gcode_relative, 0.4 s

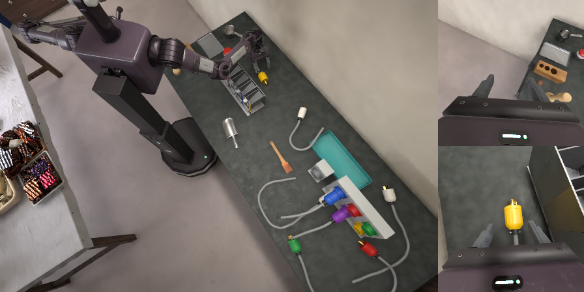R 429 -542 78, -41 -29 -86, -59 81 0, 74. L 445 243 279, 62 -23 -75, -34 -94 0, 74. Base. Camera -485 -688 1393, 26 20 -94, 26 -96 -13

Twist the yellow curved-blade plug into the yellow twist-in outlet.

T1 G91 G1 X-4.0 Y-2.0 Z-2.8
